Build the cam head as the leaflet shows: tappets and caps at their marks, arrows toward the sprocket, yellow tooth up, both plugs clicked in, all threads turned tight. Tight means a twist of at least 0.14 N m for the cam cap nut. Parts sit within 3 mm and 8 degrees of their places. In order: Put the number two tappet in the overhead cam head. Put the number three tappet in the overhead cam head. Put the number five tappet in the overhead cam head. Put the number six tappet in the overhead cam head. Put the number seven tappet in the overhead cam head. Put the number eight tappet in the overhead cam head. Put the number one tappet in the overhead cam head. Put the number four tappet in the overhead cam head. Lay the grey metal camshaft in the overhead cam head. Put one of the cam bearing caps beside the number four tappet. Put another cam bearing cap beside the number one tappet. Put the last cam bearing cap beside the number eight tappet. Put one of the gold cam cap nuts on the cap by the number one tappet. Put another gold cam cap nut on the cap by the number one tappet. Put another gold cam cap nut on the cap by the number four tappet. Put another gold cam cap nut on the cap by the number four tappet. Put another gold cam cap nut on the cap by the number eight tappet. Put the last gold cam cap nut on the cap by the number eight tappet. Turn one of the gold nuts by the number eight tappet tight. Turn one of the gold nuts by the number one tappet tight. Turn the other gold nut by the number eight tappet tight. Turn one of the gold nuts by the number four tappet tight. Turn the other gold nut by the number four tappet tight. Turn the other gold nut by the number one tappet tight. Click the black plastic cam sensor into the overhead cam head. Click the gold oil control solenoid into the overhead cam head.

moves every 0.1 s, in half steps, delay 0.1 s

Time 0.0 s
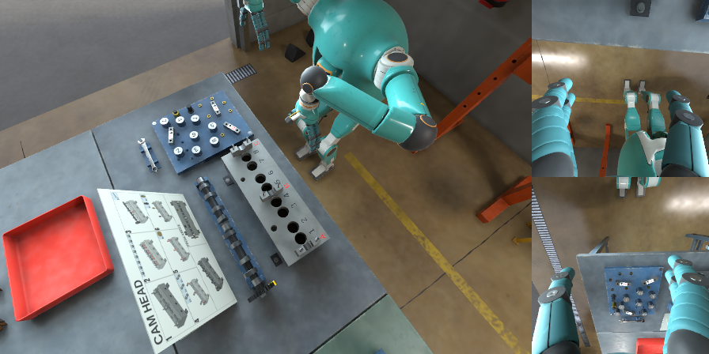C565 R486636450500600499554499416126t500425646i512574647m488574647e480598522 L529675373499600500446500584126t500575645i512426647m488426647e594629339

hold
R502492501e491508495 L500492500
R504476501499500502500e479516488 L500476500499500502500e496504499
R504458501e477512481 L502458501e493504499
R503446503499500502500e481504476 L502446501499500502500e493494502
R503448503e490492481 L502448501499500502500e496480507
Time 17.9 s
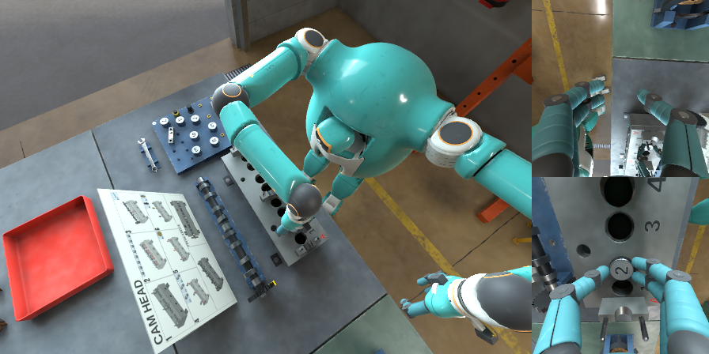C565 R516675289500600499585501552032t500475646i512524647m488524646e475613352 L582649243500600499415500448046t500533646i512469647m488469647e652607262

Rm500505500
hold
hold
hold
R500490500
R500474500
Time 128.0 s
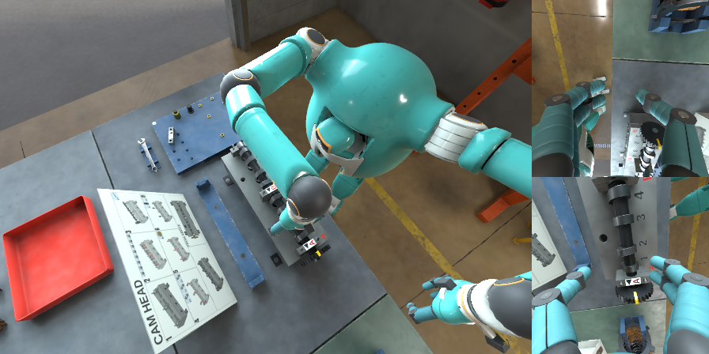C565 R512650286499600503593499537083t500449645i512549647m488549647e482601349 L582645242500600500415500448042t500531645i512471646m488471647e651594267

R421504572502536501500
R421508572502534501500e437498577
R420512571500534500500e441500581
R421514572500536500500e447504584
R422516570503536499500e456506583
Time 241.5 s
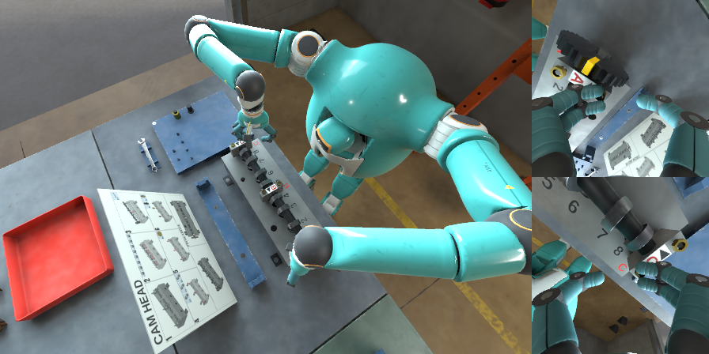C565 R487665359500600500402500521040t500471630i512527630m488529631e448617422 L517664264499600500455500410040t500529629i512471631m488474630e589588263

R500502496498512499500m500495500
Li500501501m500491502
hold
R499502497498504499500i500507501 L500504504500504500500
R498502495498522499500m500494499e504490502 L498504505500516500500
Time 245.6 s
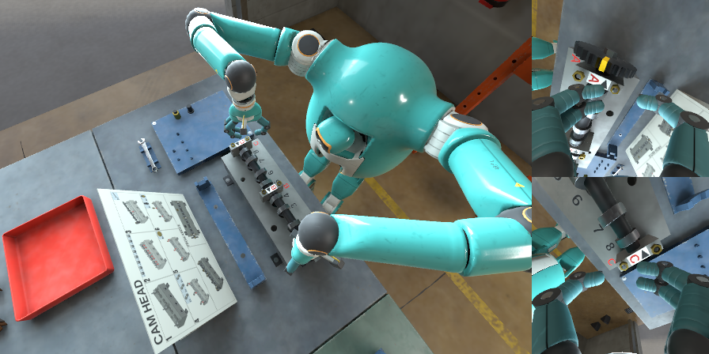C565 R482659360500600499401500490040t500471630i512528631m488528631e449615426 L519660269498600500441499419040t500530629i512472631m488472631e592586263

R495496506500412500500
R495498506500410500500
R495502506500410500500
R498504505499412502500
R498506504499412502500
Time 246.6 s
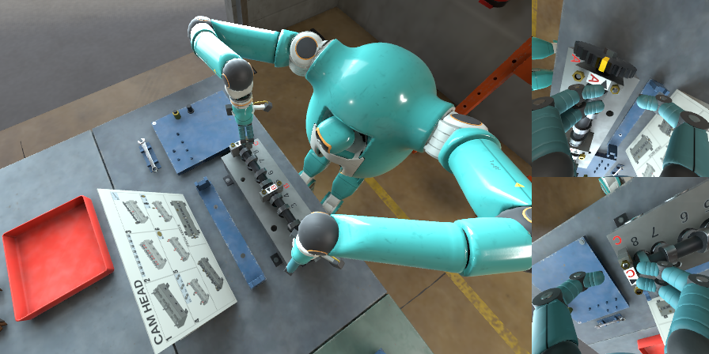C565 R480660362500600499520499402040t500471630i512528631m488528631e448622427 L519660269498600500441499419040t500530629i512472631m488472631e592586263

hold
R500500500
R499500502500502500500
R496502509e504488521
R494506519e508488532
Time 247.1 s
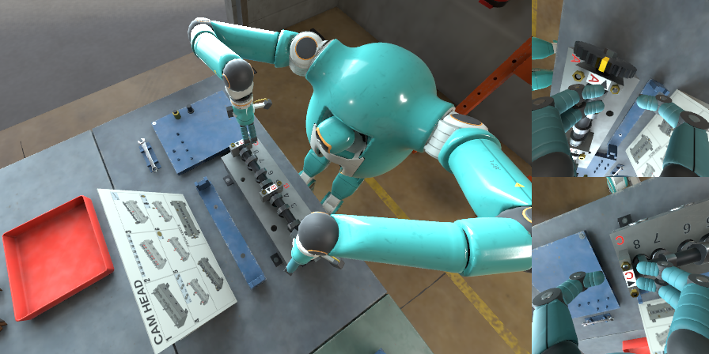C565 R480660362500600499528499404040t500471630i512528631m488528631e448622427 L519660269498600500441499419040t500530629i512472631m488472631e592586263

R495510522
R496514518 L500500500
R498514510
R498512504
R498508499
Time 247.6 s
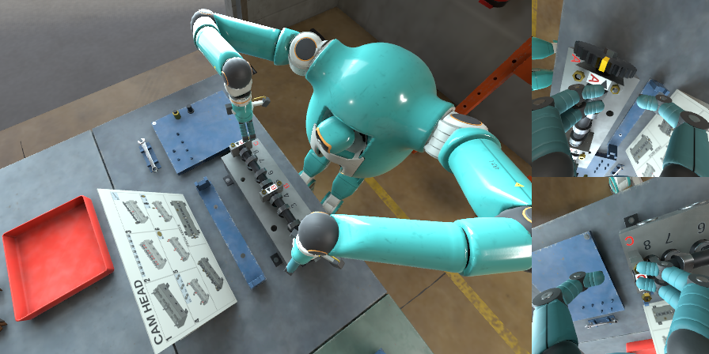C565 R479663367500600499527499404040t500471630i512528631m488528631e450620434 L519660269498600500441499419040t500530629i512472631m488472631e592586263

R496506498
R500504500
R505504502
R504502502
R496502498
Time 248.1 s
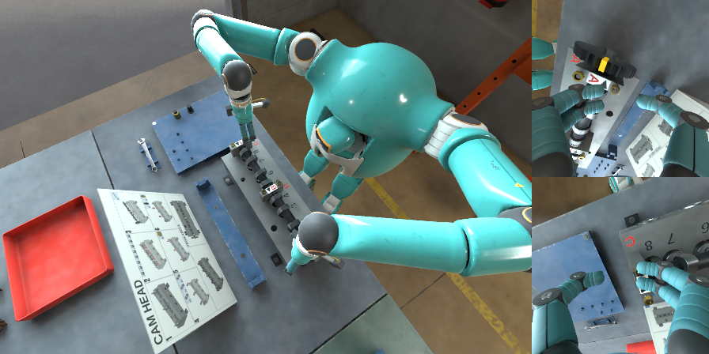C565 R479665367499600499528499404040t500471630i512528631m488528631e450621435 L519660269498600500441499419040t500530629i512472631m488472631e592586263

R496504498
R502506501498504499500
R506506501498522499500
R510502502501542498500
R513502501501550498500
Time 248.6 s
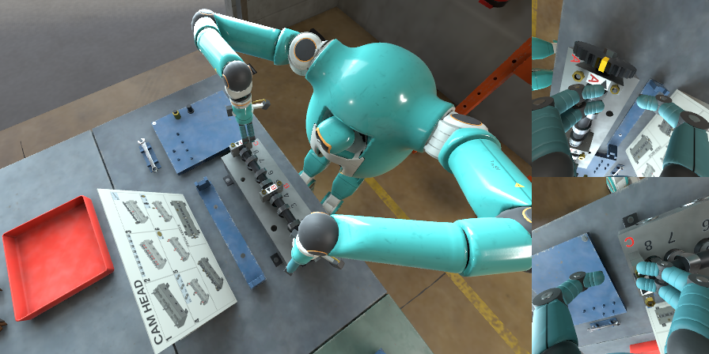C565 R479665367500600498521498402040t500471630i512528630m488528630e450621435 L519660269498600500441499419040t500530629i512472631m488472631e592586263

R513502501500548500500
R509502500500530500500i500502501
R504502500501512498500
R502502501501504498500m500498500
Rm500498501
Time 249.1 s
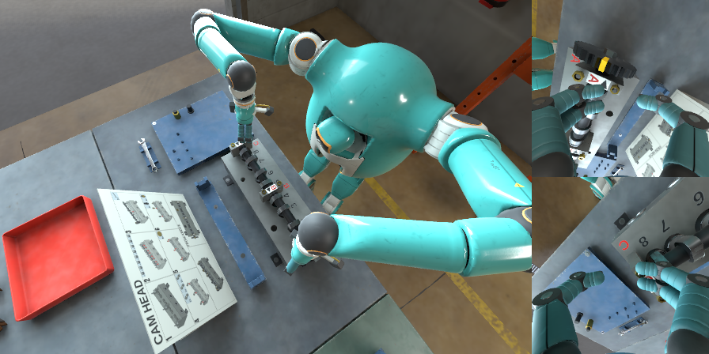C565 R481665367500600498489498401040t500471630i512527630m488529630e450620434 L519660269498600500441499419040t500530629i512472631m488472631e592586263

R502502501501506498500i500503502m500497501
R504502500501520498500
R508502497501534498500
R507502499501526498500i500504501
Rm500497500
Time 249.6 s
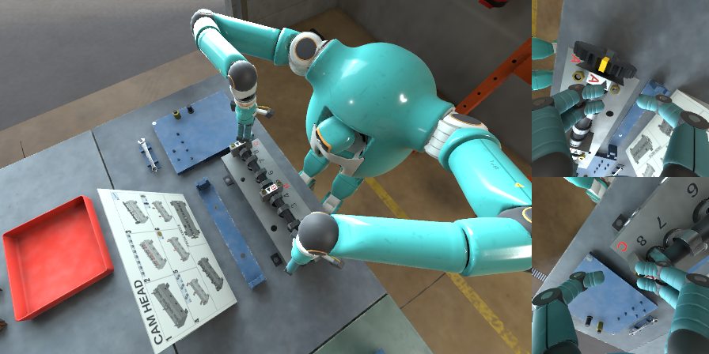C565 R482665367500600499476498403040t500471630i512526631m488529631e450620434 L519660269498600500441499419040t500530629i512472631m488472631e592586263

R502502501501506498500i500505501
Rm500496500
R500502500501502498500i500505501
R497502501500490500500i500506501
R496502500500478500500m500495500
R496496500501480498500
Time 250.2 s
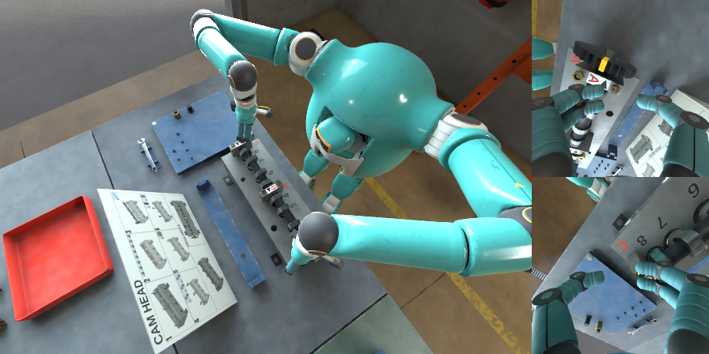C565 R482665367499600499481498402040t500471630i512527631m488529631e450620433 L519660269498600500441499419040t500530629i512472631m488472631e592586263

R497490501501488498500i500506501
R500482500500494500500m500495499
R501476498i500502500m500497498
R499480488i500497499m500502499
R496488479m500503500
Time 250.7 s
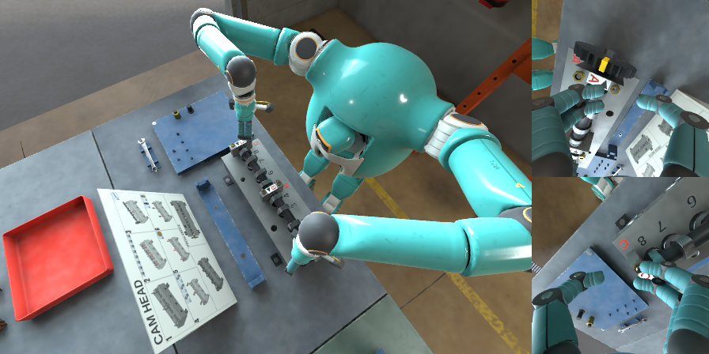C565 R481661366500600499490499401040t500471630i512532631m488524630e450619433 L519659269498600500441499419040t500530629i512472631m488472631e592586263

R496494479
R498498484i500498500
R499500493m500501500
hold
hold
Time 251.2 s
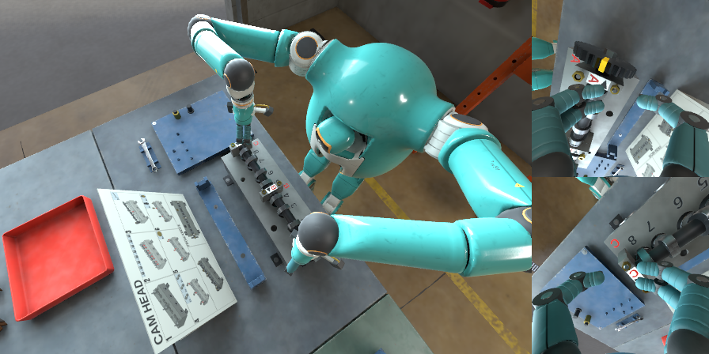C565 R481660362500600499490499401040t500471630i512528631m488527630e448620428 L519660269498600500441499419040t500530629i512472631m488472631e592586263

R498492499500484500500t500496500i500504500m500505500 L499488502500508500500t500504501i500495500m500496501
R499486497500464500500t500493505i500512511m500513511 L498476505500522500500t500507507i500487511m500488512
R496488494498438499500t500485514i500516515m500516515e500498496 L491474520502550501500t500516515i500484515m500484515e493494506
R493492492500416500500t500477514i500520512m500519512e502488501 L487482534502578501500t500523514i500481512m500481512e484500502
R490494493500408500500e500494496 L484490541500590500500t500519508i500488505m500488505e481506503
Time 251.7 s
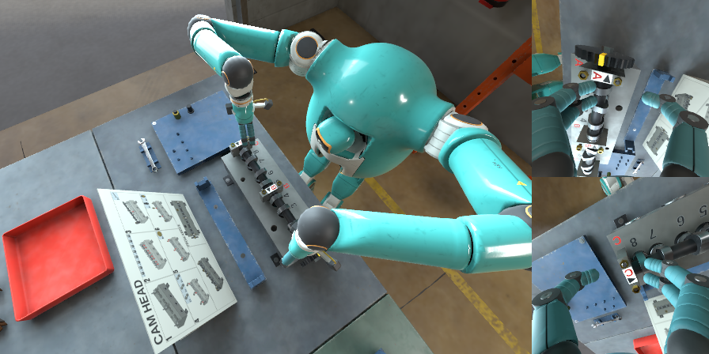C565 R480658362500600499525499403067t500459640i512543643m488543643e448620427 L518655272498600501421499439068t500542641i512457643m488457643e591585264

R491496491500406500500i500510502m500510502e499496497 L483494543500592500500i500490502m500490502e479508502
R492500490500406500500e499494497 L483496543500592500500e478512501
R492498490500406500500t500498500e500500496 L483494543501592503500e478512501
R493500492500406500500e502496496 L483498543501592503500e477512503
R491500491499406502500t500499500e501494498 L483500543499592502500e473512506
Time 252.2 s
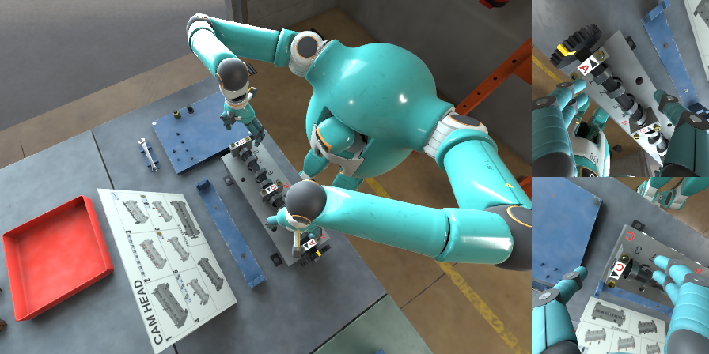C565 R478657359501600499591499459095t500444646i512555647m488555646e448619426 L513653284498600502403498522095t500557646i512444647m488445647e586588265

R491500491499406502500 L483500543500592500500e472514505
R491502491500408500500e497504492 L483498543500592500500e471514507
R493508492500416500500e501496498 L483500543501592503500e471514507
R494510493499428502500e500498500 L483498543501592503500
R499516497500456500500 L483502543499592502500
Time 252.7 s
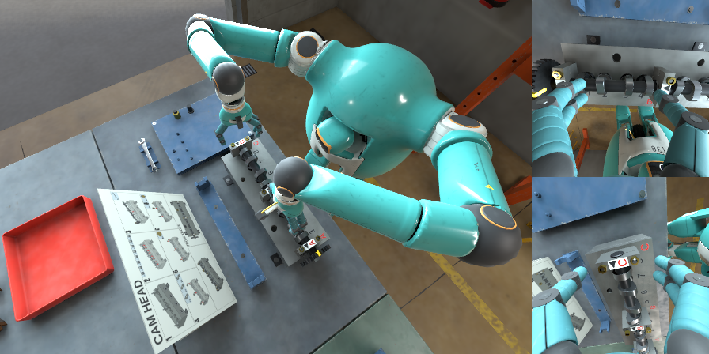C565 R475658357500600499592500540095t500443645i512555647m488555646e448618425 L508653295499600502455498589095t500557646i512444647m488445647e578591266

R500518500 L483504543499592502500
R500510500 L483504543499592502500
R500504500 L483504543499592502500
L483506543499592502500e468512516
L484508541499590502500
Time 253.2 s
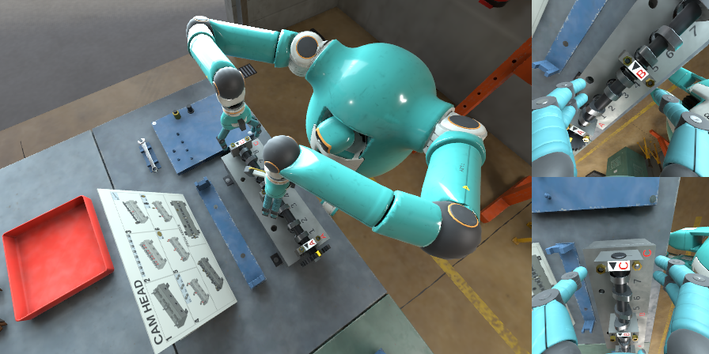C565 R475661357500600499586500552095t500443645i512555647m488555646e448619425 L503654307499600501541499591095t500557646i512444647m488445647e569597269

L485516537499584502500
L489524530499570502500
L495524515499540502500
L500518504500514500500
L500510500500502500500
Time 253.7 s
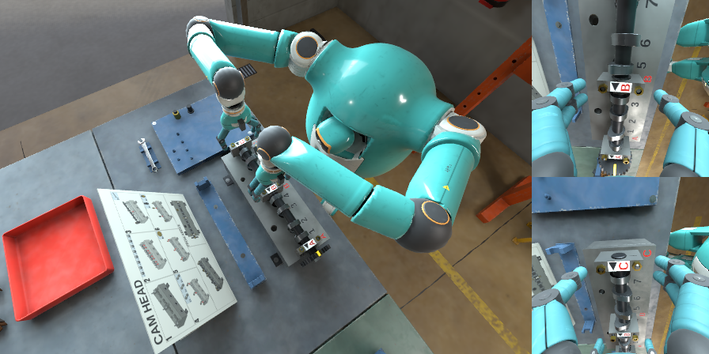C565 R475661357500600499586500552095t500443645i512555647m488555646e448620425 L500659315499600500585501553095t500557646i512444647m488445647e562601272

hold
hold
hold
R504504500 L493504501498500499500
R512508497 L484508506497500497500
R525506489 L474506514
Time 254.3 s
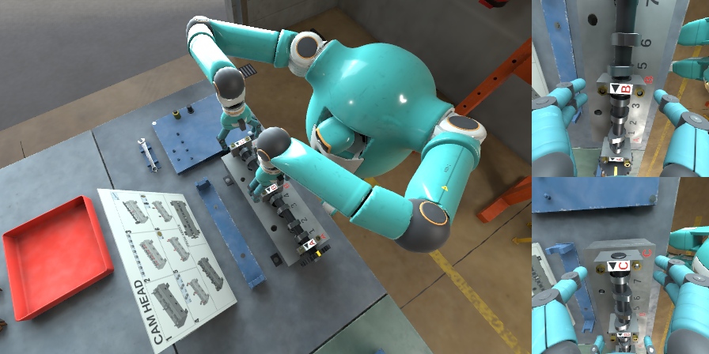C565 R476661357500600499586500551095t500443645i512555647m488555646e448620425 L500660315499600500585501553095t500557646i512444647m488445647e562602273

R533502486 L467502516
R522500510 L479500488
R502500538 L500500461
R479500546 L524498456
R464500536 L535500465
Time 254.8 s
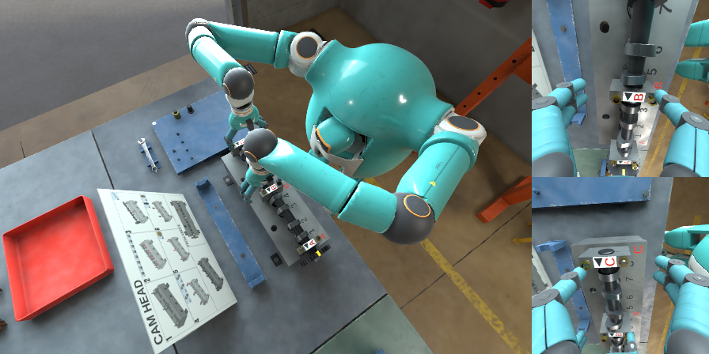C565 R480662358500600498586501552099t500439645i512555647m488555646e448620424 L495661313500600500585500553099t500560645i512444647m488445647e558604275

R475500497t500507501 L523500502t500494501
R498500462t500502500 L502500538e489490515
R520502456 L478500543t500499500e471492531
R533500471 L463500529t500501500e467500534
R524500506 L476502496t500501500
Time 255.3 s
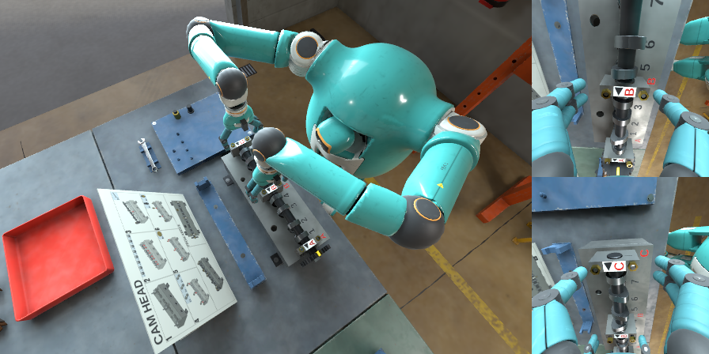C565 R478662356501600499586500552095t500444645i512555647m488555646e448620423 L497661315500600499585500553094t500556646i512444647m488445647e559602275

R503500537 L499500462
R480500544 L524500456
R466502535 L535500465
R477502498t500507501 L523500502t500494501
R496500461t500502501 L503500537t500498500
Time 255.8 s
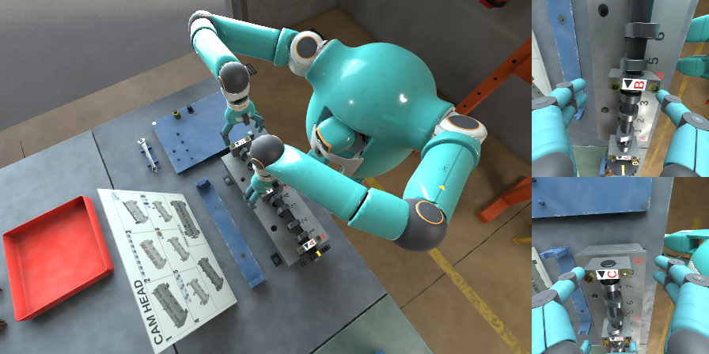C565 R477662362500600499586500552097t500442645i512555647m488555646e449619431 L499661309500600499585500553097t500559645i512444647m488445647e562603272

R520500456 L478500543
R536500470 L463500529
R524500506 L476500496
R502500538 L499500462
R480500544 L523500458
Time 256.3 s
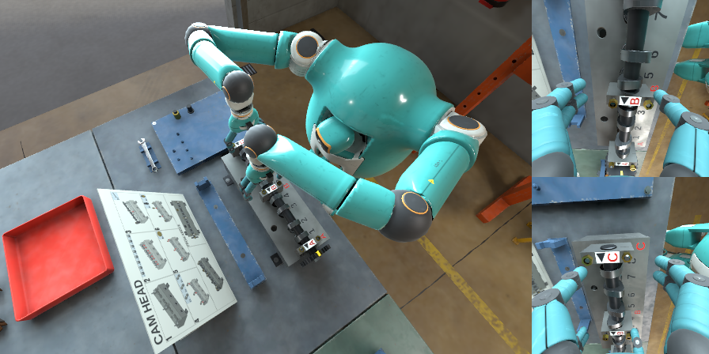C565 R481662356500600499586500551095t500444646i512555647m488555646e447621421 L494661315500600499585500553095t500556645i512444647m488445647e557603277

R466502535 L535500465
R477502498t500507500 L524500500t500494501
R496500461t500502500 L503500537
R518500455 L478502543t500499500e469492530
R533500471t500499500e494500451 L463500529t500501500
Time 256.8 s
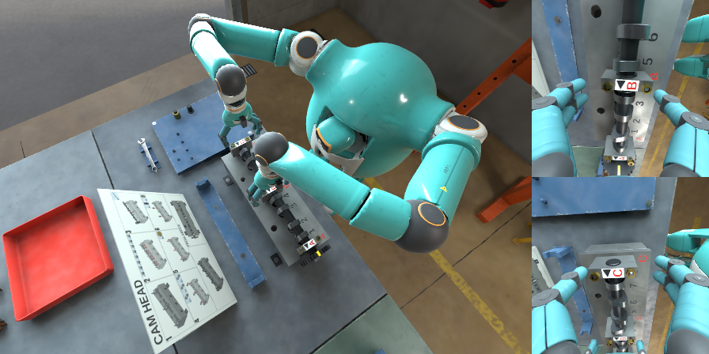C565 R476662358501600499586500552094t500444645i512555647m488555646e448621426 L499661313500600499585500553095t500556645i512444647m488445647e561603273

R525500507e500492496 L476500496t500501500
R505498537 L499498462
R480502544 L524502456
R465500535 L535498465
R477502498t500507501 L523500502t500494501
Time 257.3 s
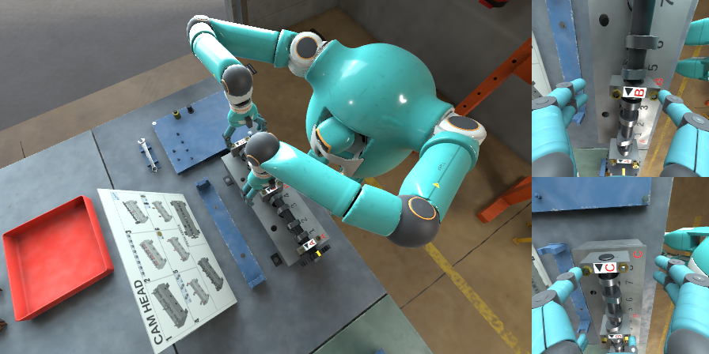C565 R479662361500600499586501552101t500438645i512555647m488555646e448619428 L497661311500600499585500553100t500562645i512444647m488445647e560603274

R498500462t500502500 L503500537
R520500456 L478500543t500499500
R533500471 L463502529
R524500506 L476500496t500501500
R505500537 L499498464
